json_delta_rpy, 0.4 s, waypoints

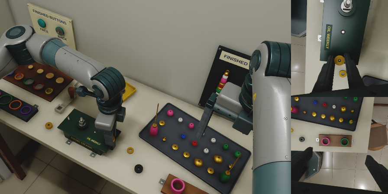R 523 -474 292, 0 0 -100, 0 -100 0, 128. L 496 -144 58, -1 0 -100, 93 37 -1, 24. Camera 136 -456 822, 57 32 -76, 55 -83 7

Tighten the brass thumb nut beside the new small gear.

{"right": {"position": {"x": -0.4, "y": 0.0, "z": 0.4}, "rotation": {"roll": -0.1, "pitch": -0.1, "yaw": 0.0}}, "left": {"position": {"x": -0.1, "y": 0.1, "z": -0.1}, "rotation": {"roll": 0.1, "pitch": 0.0, "yaw": -2.2}, "grip": 0.00}}
